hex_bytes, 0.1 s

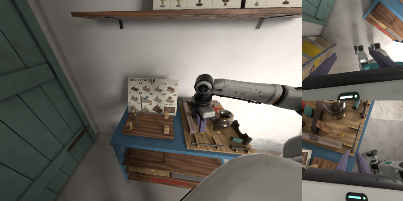R 259 423 356, 22 98 1, 4 0 -100, 31. L -318 253 -21, 0 100 0, 84 0 55, 128. Base. Head -33 35. Camera 601, 0 58 82, 100 0 0

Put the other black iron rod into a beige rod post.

8638168F67DF7EC883C1A800800800800800800000800800800800800
